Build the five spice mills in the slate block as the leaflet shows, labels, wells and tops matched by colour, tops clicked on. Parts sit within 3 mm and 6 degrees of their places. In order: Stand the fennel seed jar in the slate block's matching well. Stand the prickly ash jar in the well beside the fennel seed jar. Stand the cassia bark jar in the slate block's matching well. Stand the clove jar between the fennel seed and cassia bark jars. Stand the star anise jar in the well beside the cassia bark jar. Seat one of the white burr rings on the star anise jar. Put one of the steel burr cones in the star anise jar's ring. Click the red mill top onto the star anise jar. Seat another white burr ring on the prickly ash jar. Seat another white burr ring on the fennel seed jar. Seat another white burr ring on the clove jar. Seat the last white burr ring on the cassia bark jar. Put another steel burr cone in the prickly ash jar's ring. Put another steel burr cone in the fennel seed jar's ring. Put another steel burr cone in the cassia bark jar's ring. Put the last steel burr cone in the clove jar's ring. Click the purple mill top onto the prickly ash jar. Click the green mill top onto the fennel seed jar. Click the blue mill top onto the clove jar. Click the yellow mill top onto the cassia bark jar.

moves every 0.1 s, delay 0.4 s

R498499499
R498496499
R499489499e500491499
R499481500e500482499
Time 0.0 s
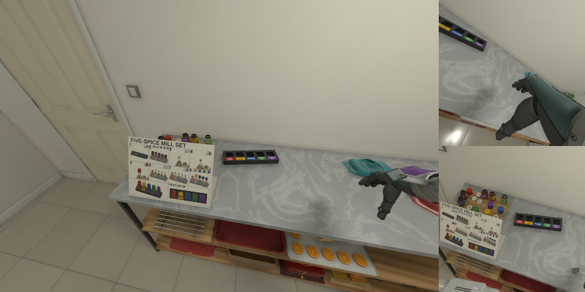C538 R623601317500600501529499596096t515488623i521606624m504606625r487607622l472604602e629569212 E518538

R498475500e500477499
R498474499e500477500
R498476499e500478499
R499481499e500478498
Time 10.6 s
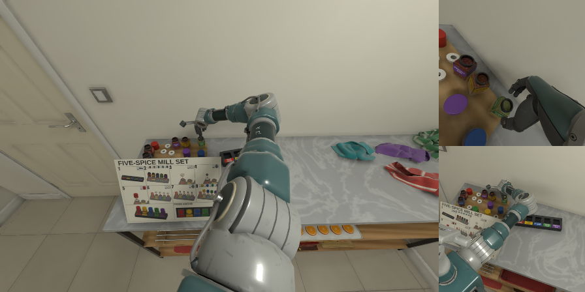C545 R472647421500600500466500594056t515511624i524582626m506582625r490540566l479539560e538562349 E430545

R501513498
R501504498
hold
hold
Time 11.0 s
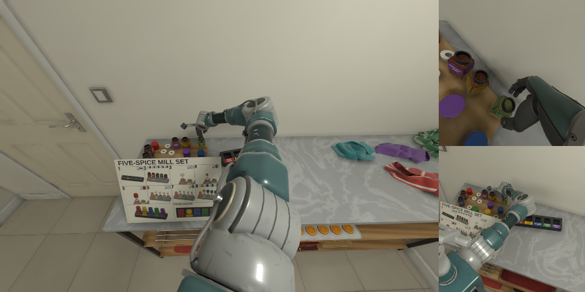C545 R472655422500600501469499595056t515511624i524582626m506582625r490540566l479539560e535567349 E430545

hold
hold
R501498497
hold
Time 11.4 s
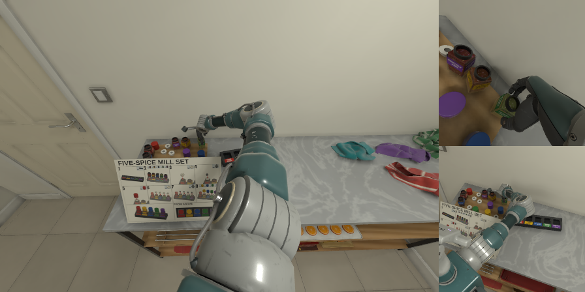C545 R472656422500600501469499595056t515511624i524582626m506582625r490540566l479539560e535568349 E430545

hold
R501499497
hold
Rt500501500i500499500m500499500
Rt500505500i500495500m500495500
R501500499
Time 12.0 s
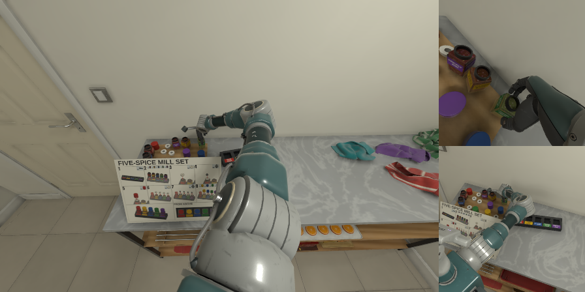C545 R473656422500600501469499595056t515511624i524582626m506582625r490540566l479539560e535567349 E430545

R501501499t500505500i500495500m500495500
Rt500504500i500494500m500495500
Rt500504500i500494500m500495500
Rt500504500i500494500m500501500
Rt500505499i499497499m500498499
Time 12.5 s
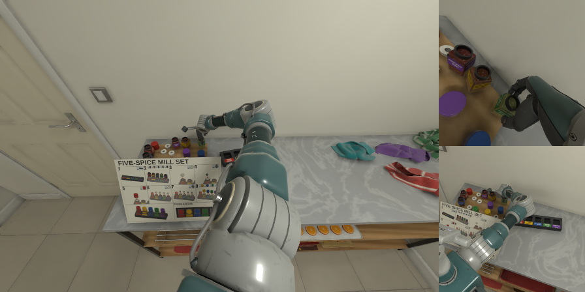C545 R473656422500600501469499595047t515515624i524578626m506578625r490540566l479539560e535568349 E430545

Rt501513498i499494499m500493498r500500498l500501498
Rt502521495i499490497m500489497r500500497l501500497
R501499498t502521495i499489497r500500497l501500497
Rt502522495i499488497m500489497r500500497l501501497
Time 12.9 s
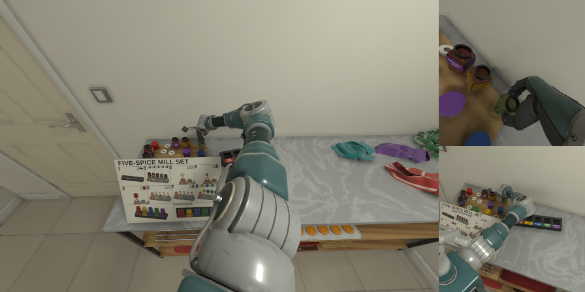C545 R473656422500600501469499595042t515518625i524574626m506575626r490540566l479539560e535568349 E430545

Rr500500497l501500497
Rr500500497l500500498
Rr500500497l500500498
hold
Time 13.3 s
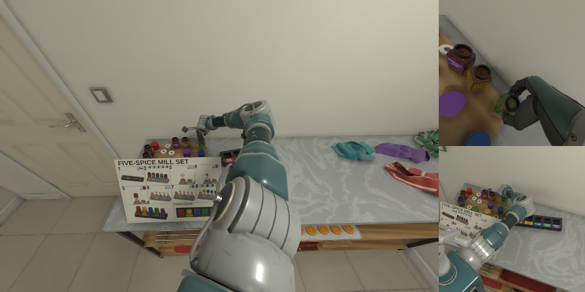C545 R473656422500600501469499595039t515520624i524573625m506573625r490540562l479540556e535568349 E430545

R501497498r500501498l500501498
R501493498
R503484497
R509476497r499501499l500501499
